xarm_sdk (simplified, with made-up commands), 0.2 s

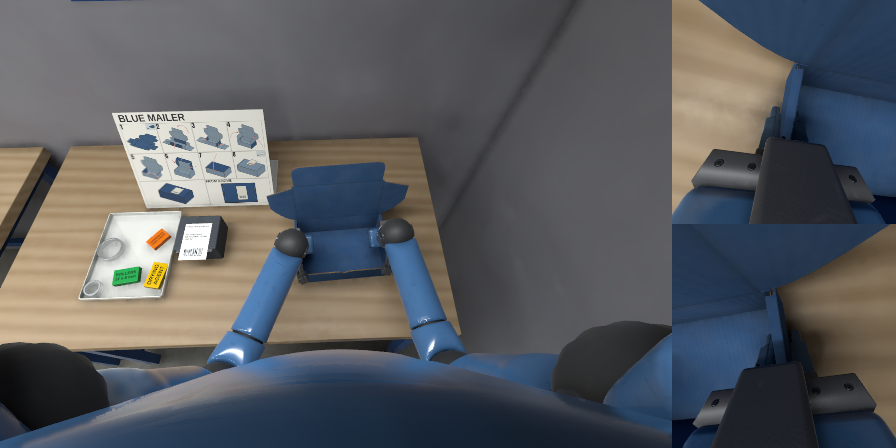R 506 -150 21, 40 2 -92, 8 -100 1, 22. L 489 98 26, 42 4 -91, 6 -100 -1, 14. Base. Head -2 61. Camera 83 -1 878, 49 -2 -87, -3 -100 0
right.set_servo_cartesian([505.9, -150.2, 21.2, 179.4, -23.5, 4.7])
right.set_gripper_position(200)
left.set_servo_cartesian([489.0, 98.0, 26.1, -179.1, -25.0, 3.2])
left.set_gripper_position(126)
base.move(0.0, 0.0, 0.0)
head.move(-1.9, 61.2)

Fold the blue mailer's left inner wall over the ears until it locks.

right.set_servo_cartesian([509.4, -150.4, 1.8, 178.5, -24.9, 4.1])
left.set_servo_cartesian([491.8, 96.8, 4.0, -178.6, -25.1, 3.0])
left.set_gripper_position(81)
base.move(-0.1, 0.0, 0.0)
head.move(-2.0, 61.2)
